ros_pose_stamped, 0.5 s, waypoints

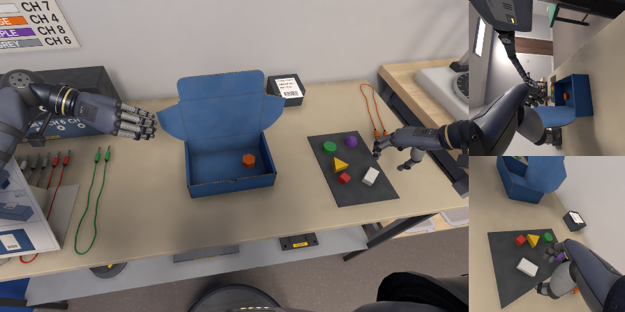R 420 -502 87, 0 0 -100, 77 64 0, 49, tips 15 15 124, 24 78 125, 7 79 125, -10 40 66, -22 39 59. L 547 160 199, 39 -60 -69, 74 65 -15, 65, tips 15 -7 124, 21 -87 126, 4 -87 126, -13 -87 122, -28 -89 109. Camera 123 -11 616, 58 -9 -81, -15 -99 0
right_pose: {position: {x: 0.4195, y: -0.5024, z: 0.0865}, orientation: {x: 0.423, y: 0.906, z: -0.001, w: 0.000}}
right_gripper: {position: 0.0487}
right_thumb: {thumb_x: 0.0151, thumb_y: 0.0148, thumb_z: 0.1244}
right_index: {index_x: 0.0241, index_y: 0.0782, index_z: 0.1253}
right_middle: {middle_x: 0.0067, middle_y: 0.0788, middle_z: 0.1254}
right_ring: {ring_x: -0.0101, ring_y: 0.0400, ring_z: 0.0658}
right_little: {little_x: -0.0218, little_y: 0.0386, little_z: 0.0594}
left_pose: {position: {x: 0.5467, y: 0.1604, z: 0.1986}, orientation: {x: 0.353, y: 0.850, z: -0.221, w: 0.323}}
left_gripper: {position: 0.0648}
left_thumb: {thumb_x: 0.0147, thumb_y: -0.0069, thumb_z: 0.1241}
left_index: {index_x: 0.0207, index_y: -0.0865, index_z: 0.1256}
left_middle: {middle_x: 0.0040, middle_y: -0.0868, middle_z: 0.1255}
left_ring: {ring_x: -0.0128, ring_y: -0.0868, ring_z: 0.1216}
left_little: {little_x: -0.0278, little_y: -0.0891, little_z: 0.1090}

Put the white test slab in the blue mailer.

right_pose: {position: {x: 0.4160, y: -0.4823, z: 0.0442}, orientation: {x: 0.423, y: 0.906, z: -0.002, w: 0.000}}
right_gripper: {position: 0.0387}
right_thumb: {thumb_x: 0.0157, thumb_y: 0.0242, thumb_z: 0.1234}
right_index: {index_x: 0.0235, index_y: 0.0724, index_z: 0.1248}
right_middle: {middle_x: 0.0066, middle_y: 0.0725, middle_z: 0.1248}
right_ring: {ring_x: -0.0102, ring_y: 0.0402, ring_z: 0.0656}
right_little: {little_x: -0.0212, little_y: 0.0388, little_z: 0.0587}
left_pose: {position: {x: 0.5463, y: 0.1600, z: 0.1989}, orientation: {x: 0.353, y: 0.850, z: -0.221, w: 0.323}}
left_gripper: {position: 0.0650}
left_thumb: {thumb_x: 0.0148, thumb_y: -0.0069, thumb_z: 0.1241}
left_index: {index_x: 0.0207, index_y: -0.0867, index_z: 0.1256}
left_middle: {middle_x: 0.0040, middle_y: -0.0870, middle_z: 0.1255}
left_ring: {ring_x: -0.0130, ring_y: -0.0865, ring_z: 0.1213}
left_little: {little_x: -0.0279, little_y: -0.0891, little_z: 0.1089}
